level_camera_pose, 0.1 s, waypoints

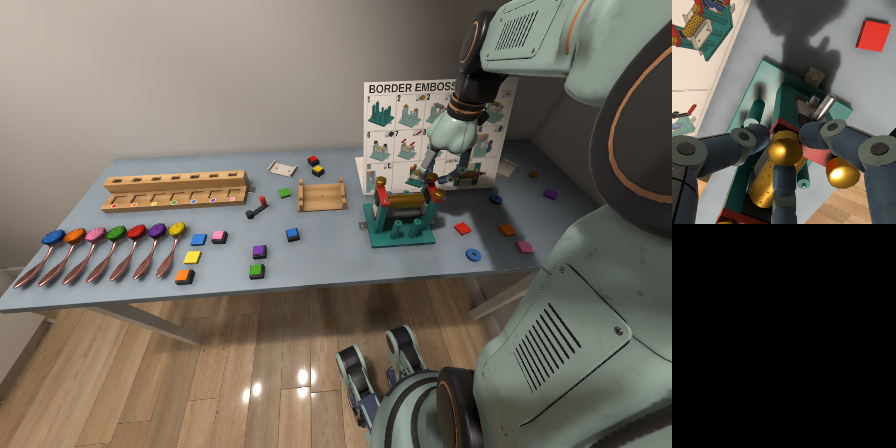R 230 357 414, -2 100 0, 7 0 -100, 25, tips 0 -20 146, 19 10 146, -17 10 146. Base. Camera 507, 0 80 60, 100 0 0
R558589354498600500507500400025t500500500i500500500m500500500 B500500500

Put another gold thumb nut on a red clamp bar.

R558589354498600500507500400030t500497500i503501500m497502500
